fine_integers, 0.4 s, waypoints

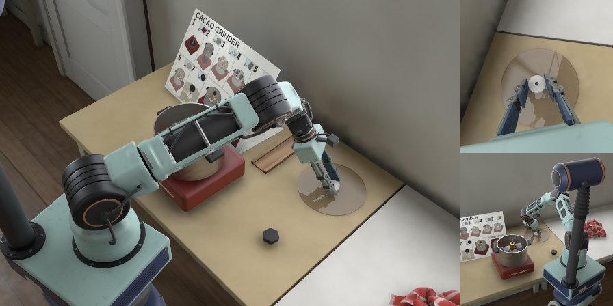R 638 -241 29, 13 -51 -85, -97 -26 1, 41. Base. Camera -314 -543 1160, 56 39 -73, 58 -82 0
63764,-24126,2935,21736,-16596,6099,4132,0,0,0

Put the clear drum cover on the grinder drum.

63767,-24124,3635,21734,-16606,6100,3161,0,-1,0
